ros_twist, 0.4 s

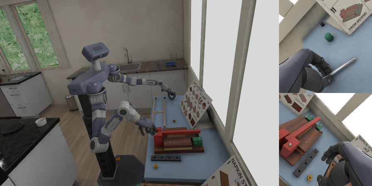R 412 -360 243, 0 0 -100, 98 17 0, 36, tips 14 21 124, 24 72 126, 6 72 126, -10 40 66, -21 39 60. L 609 475 15, 4 6 -100, -100 4 -4, 4, tips 15 -34 124, 24 -54 125, 6 -54 125, -10 -40 65, -21 -39 59. Base. Camera 529 -1106 887, -16 89 -43, 99 11 -13

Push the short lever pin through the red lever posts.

right_twist: {linear: {x: 0.000, y: 0.000, z: 0.000}, angular: {x: 0.00, y: 0.00, z: 0.00}}
right_gripper: {position: 0.036}
right_thumb: {thumb_x: 0.000, thumb_y: 0.000, thumb_z: 0.000}
right_index: {index_x: 0.000, index_y: 0.000, index_z: 0.000}
right_middle: {middle_x: 0.000, middle_y: 0.000, middle_z: 0.000}
right_ring: {ring_x: 0.000, ring_y: 0.000, ring_z: 0.000}
right_little: {little_x: 0.000, little_y: 0.000, little_z: 0.000}
left_twist: {linear: {x: 0.001, y: -0.002, z: 0.006}, angular: {x: 0.00, y: 0.00, z: 0.00}}
left_gripper: {position: 0.000}
left_thumb: {thumb_x: 0.001, thumb_y: -0.008, thumb_z: -0.003}
left_index: {index_x: -0.001, index_y: 0.003, index_z: -0.001}
left_middle: {middle_x: -0.001, middle_y: 0.008, middle_z: -0.003}
left_ring: {ring_x: 0.000, ring_y: 0.000, ring_z: -0.006}
left_little: {little_x: 0.002, little_y: -0.001, little_z: -0.006}
cmd_vel: {linear: {x: 0.000, y: 0.000}, angular: {z: 0.000}}
